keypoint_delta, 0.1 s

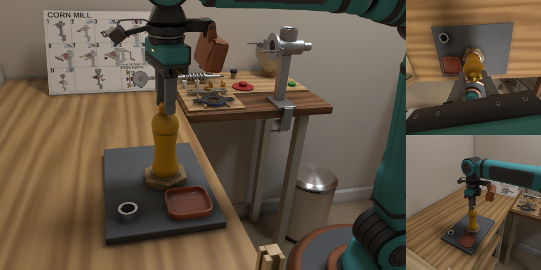R -61 258 639, 0 100 0, -42 0 91, 36. Camera 454, 2 45 89, 100 -4 0

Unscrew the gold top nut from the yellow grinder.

R500500501491500519510500479
